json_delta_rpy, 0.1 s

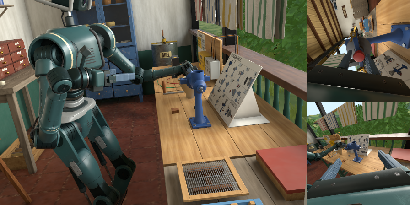R 380 -324 356, 60 79 -14, 80 -60 1, 110. L 544 190 199, 29 -96 -1, 40 13 -91, 40. Base. Camera 739 -1169 560, -28 90 -33, 96 25 -11

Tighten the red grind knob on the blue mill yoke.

{"left": {"rotation": {"roll": -0.1, "pitch": -0.2, "yaw": 0.0}, "grip": 0.17}}
